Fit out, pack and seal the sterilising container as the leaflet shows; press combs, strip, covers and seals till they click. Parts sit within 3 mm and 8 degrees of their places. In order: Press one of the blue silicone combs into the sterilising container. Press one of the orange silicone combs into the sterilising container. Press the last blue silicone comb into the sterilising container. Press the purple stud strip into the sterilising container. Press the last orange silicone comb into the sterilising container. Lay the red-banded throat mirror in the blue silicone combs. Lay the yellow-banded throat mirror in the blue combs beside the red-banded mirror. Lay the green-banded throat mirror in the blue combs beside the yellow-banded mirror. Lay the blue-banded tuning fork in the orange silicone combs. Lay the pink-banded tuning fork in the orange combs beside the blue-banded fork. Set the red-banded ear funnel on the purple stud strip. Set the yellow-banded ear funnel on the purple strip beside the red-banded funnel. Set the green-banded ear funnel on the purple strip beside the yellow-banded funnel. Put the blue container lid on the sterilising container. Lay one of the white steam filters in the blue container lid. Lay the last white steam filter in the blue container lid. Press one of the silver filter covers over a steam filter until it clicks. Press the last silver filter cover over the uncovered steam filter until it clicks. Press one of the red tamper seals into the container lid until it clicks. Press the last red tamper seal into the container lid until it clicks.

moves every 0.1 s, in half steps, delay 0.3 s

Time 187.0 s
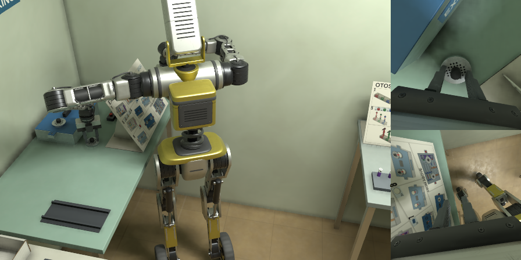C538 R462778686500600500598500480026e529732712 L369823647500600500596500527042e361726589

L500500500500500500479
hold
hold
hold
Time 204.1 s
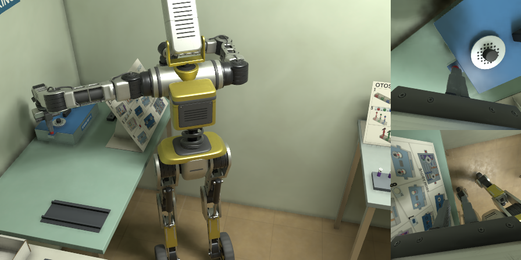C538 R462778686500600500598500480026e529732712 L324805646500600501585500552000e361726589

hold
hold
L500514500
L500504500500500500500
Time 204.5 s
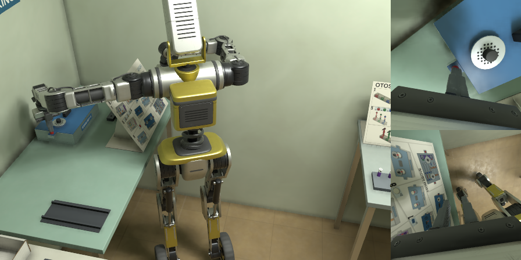C538 R462778686500600500598500480026e529732712 L324805646500600501585500552000e361727589

L500502500
hold
L500502500
L502498501
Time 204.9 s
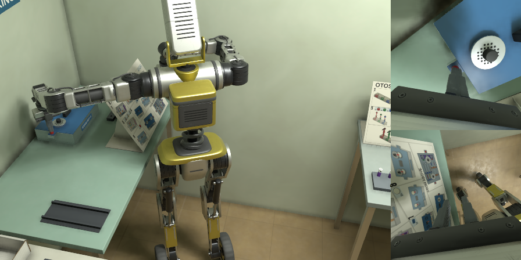C538 R462778686500600500598500480026e529732712 L324805646500600500585500552000e361727589

L505480503
L512460511501504498534
L536462536502518499500
L562478562505530497500
L579496579505538497500
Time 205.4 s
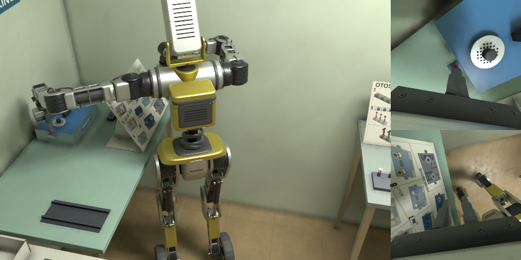C538 R462778686500600500598500480026e529732712 L324802646500600501586500552000e361726588

L582508581505540497500
L582514581506540500500
L583514580506538500500
L583512580507538498500
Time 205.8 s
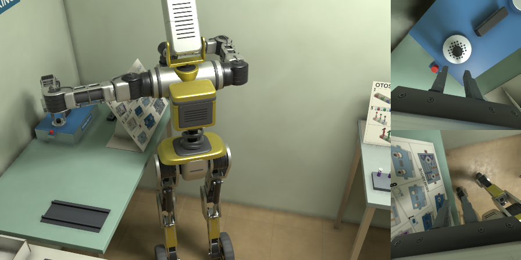C538 R462778686500600500598500480026e529732712 L338799660502600503595497531034e359727593

L583512580509538498500
L583512580508540500500
L583512580508540500500e492506577
L582512581508538500500e497502582
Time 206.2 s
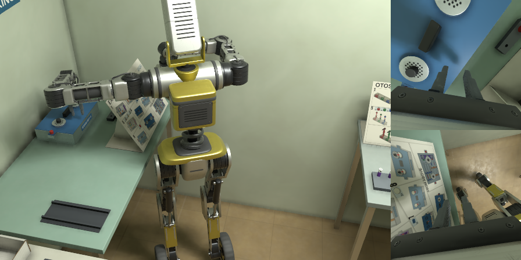C538 R462778686500600500598500480026e529732712 L355801677504600507600495503034e357728605

L580512581508538500500
L579514577508536502500
L573512569508534502500
L556512554506526502500
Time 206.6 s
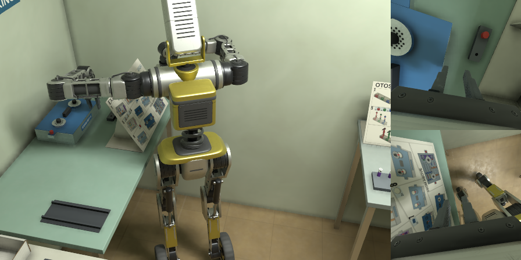C538 R462778686500600500598500480026e529732712 L373804694507599511597497474034e356730622

L538510537504518501500
L518506517
L505502505502504499500
L500500500
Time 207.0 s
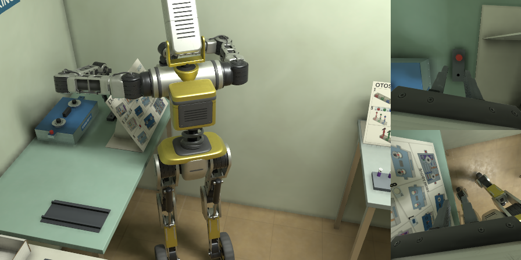C538 R462778686500600500598500480026e529732712 L386807707508599514588499453034e359732635

hold
L500502500
L499516504
L500532506
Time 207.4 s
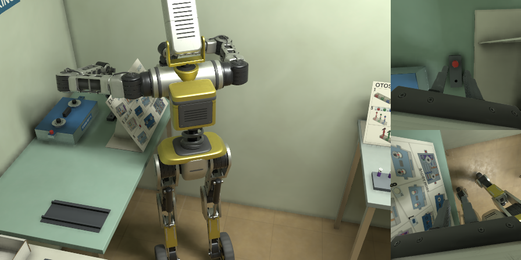C538 R462778686500600500598500480026e529732712 L388807708509598515587499451034e359732635

L504544507499498502500
L504548507
L503540505
L501528504
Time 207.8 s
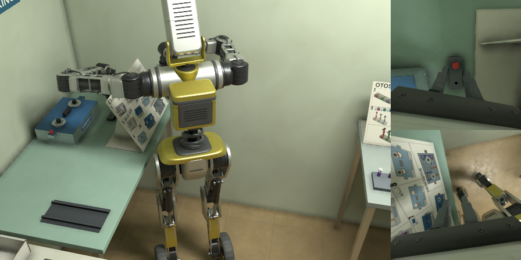C538 R462778686500600500598500480026e529732712 L388812709509599515587499451034e360734638

L501514502502500501500
hold
L500500500
L498500499500500500466
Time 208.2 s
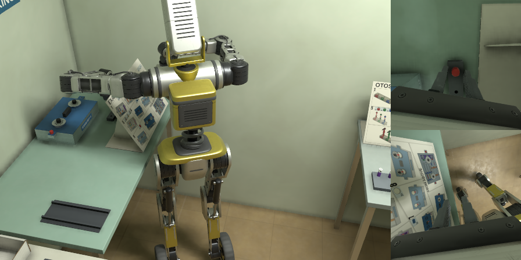C538 R462778686500600500598500480026e529732712 L389819710508599515587500452034e361737640

hold
hold
hold
hold
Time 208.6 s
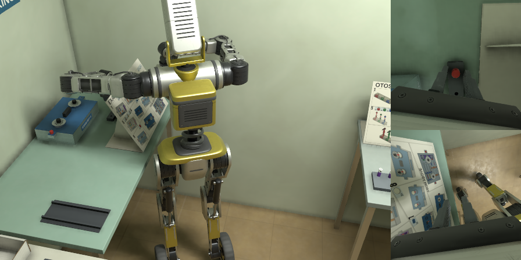C538 R462778686500600500598500480026e529732712 L389819710508598516587501451016e361737640

hold
L500478500e497484497
L496456501500498500500
L477434508498488499500
L451428514498476499500
L424438521498462499500
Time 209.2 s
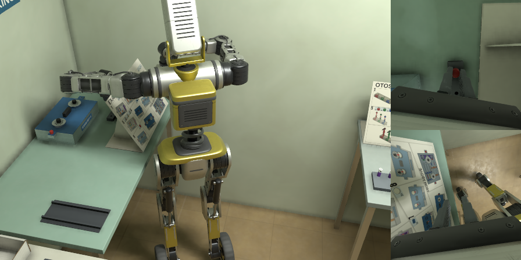C538 R462778686500600500598500480026e529732712 L389816710508598516587501451015e360734639

L404456527498452499500
L392472532500448500500
L388482533499446502500
L390488533500446500500
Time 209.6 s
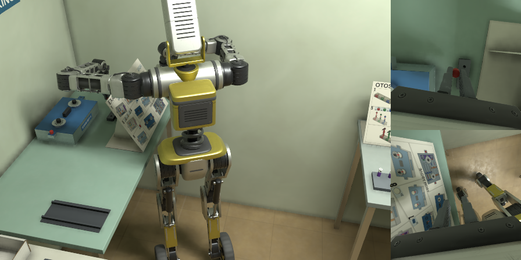C538 R462778686500600500598500480026e529732712 L377803714505599516596500471015e359731637

L397490531502448501500
L420500522501460502500
L446506515501474502500
L473508509502486501500
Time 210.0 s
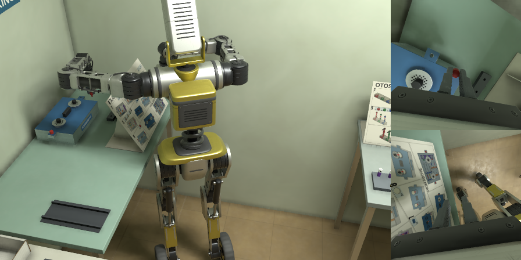C538 R462778686500600500598500480026e529732712 L353799721500599516599499510015e361731642

L488504505502494501500
hold
L498500499
hold
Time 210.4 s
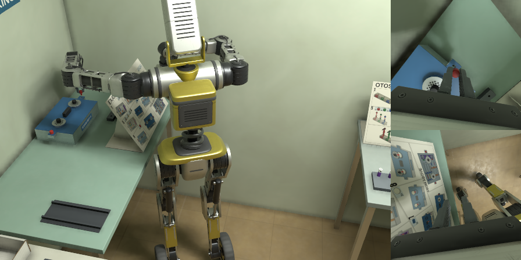C538 R462778686500600500598500480026e529732712 L343800723496599517596499527015e363732646

hold
hold
L500516500
L498532499499498502500
L498534499
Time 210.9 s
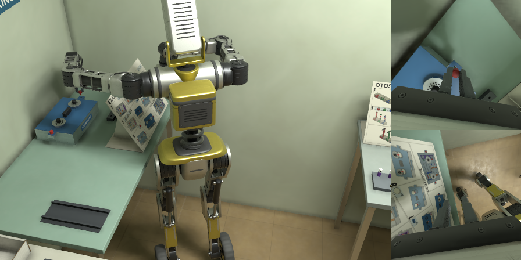C538 R462778686500600500598500480026e529732712 L343800724496598517596499527015e363732646

L498526499
L500518500
L500512500
L502512501
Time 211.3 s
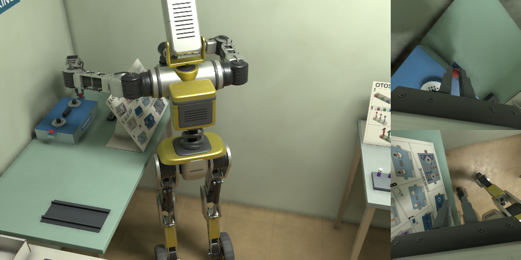C538 R462778686500600500598500480026e529732712 L342806723495598517596500528015e363734647

L500516500
L500522500
L500524500
L501526498
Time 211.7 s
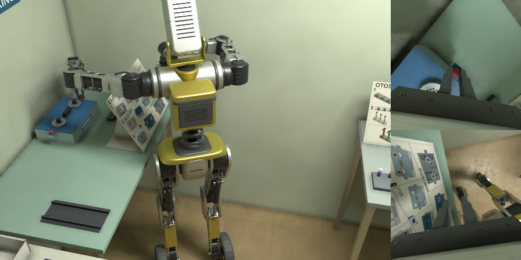C538 R462778686500600500598500480026e529732712 L342807723494598517596500528015e364735647

hold
hold
L501532498
L501536498e505506514
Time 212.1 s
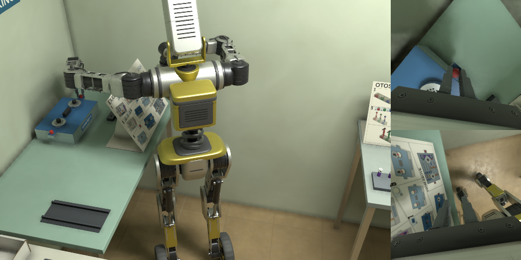C538 R462778685500600500598500480026e529732712 L342807724494598518596500528015e364735647

L501542498
L502546501
L502550499
L502550499
hold
